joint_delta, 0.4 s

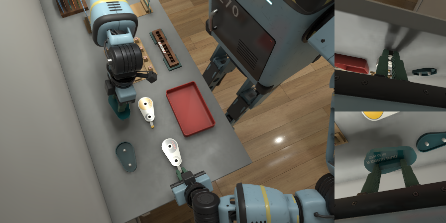R joints 91 19 -95 97 65 -82 89, 477 -46 129, 26 -3 -96, 14 99 1, 41. L joints 50 52 -61 89 101 -64 -80, 412 233 18, -9 -63 -77, 99 -15 0, 9. Torso joints 506. Base. Camera 530 330 856, -21 -34 -92, -85 53 0

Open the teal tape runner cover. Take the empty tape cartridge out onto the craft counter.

R500500500500500500500490 L499499500499500500499525 B500500500
